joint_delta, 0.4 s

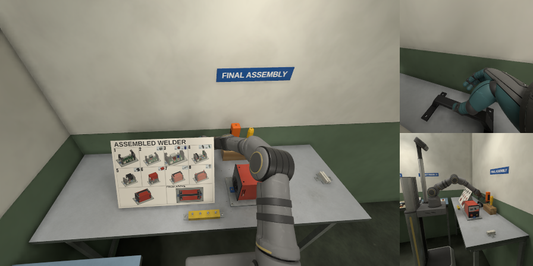R joints 15 54 21 77 65 26 -46, 656 135 94, 0 71 -71, 100 0 0, 42, tips 13 12 105, 17 67 105, 4 67 105. Torso joints 583. Base. Camera 25 153 715, 77 -5 -64, -7 -100 0

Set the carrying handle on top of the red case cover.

R504533521495516476461499t500499500i500500500m500500500 B500500500
